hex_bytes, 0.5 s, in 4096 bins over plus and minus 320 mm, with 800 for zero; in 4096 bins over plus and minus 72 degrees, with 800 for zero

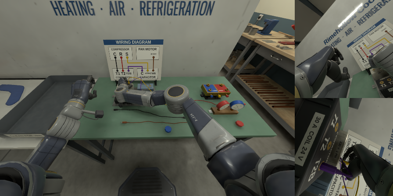R -137 490 590, 50 42 76, -84 -1 55, 1, tips 16 34 107, 20 56 109, 7 45 63, -10 43 56, -22 42 51. L -269 338 381, -3 58 81, 2 81 -58, 16, tips 17 -25 106, 17 -68 108, 6 -44 74, -10 -40 66, -21 -39 60. Base. Camera 571, 0 74 67, 100 0 0

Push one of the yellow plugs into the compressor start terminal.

8517E881C7E680583CFFF81688978A82378F7828008007FA7FB7FA8038008008008018007FD800800800D58800800800800800800800800800800800800800800800800800800
